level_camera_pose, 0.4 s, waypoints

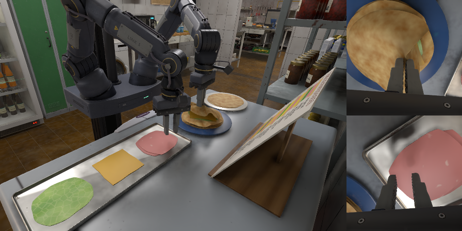R 6 355 555, 0 100 0, -92 0 -39, 22. L 115 310 681, 1 100 0, -58 1 -81, 3. Base. Camera 402, 2 48 88, 100 -4 0
R501589389500600500408500461022 L529578420501600500442501419003 B500500500

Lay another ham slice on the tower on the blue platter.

R500590388500600500405500470022 L527588418501600500442500418005
